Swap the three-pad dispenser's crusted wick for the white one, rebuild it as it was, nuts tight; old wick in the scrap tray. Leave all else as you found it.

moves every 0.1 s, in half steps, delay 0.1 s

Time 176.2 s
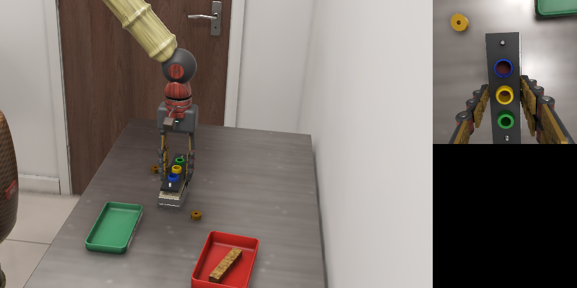C526 R491675553500600499401500514047e413534561

hold
hold
hold
R498496499500500500500
hold
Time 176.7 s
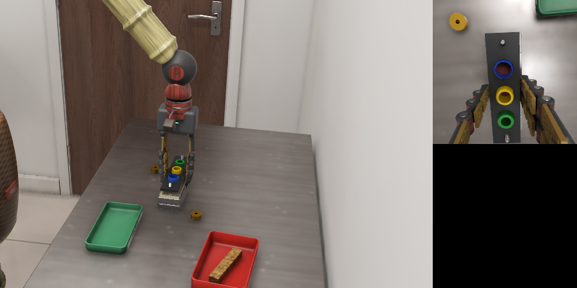C526 R491675553500600499401500514047e413534561

hold
hold
R498496499500500500512
hold
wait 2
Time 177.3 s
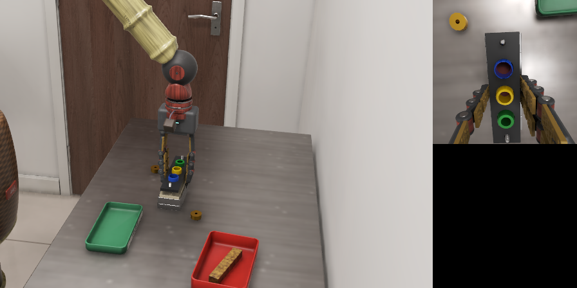C526 R491675553499600499401500514048e413534561

hold
hold
hold
hold
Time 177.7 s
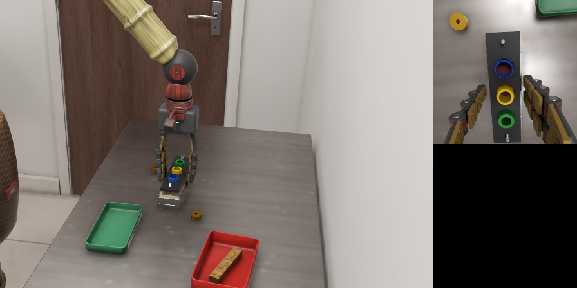C526 R491675553499600499401500514059e413534561

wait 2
R496488498503500499500
R496474498
R497450496
R498432495
R502418488500502500500
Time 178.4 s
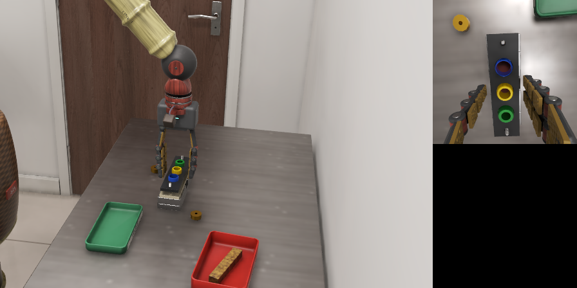C526 R491667552500600500401500514059e409530560

R508414477500504500479
R517426459500506500500
R525444441500510500500
R532470424502514501500
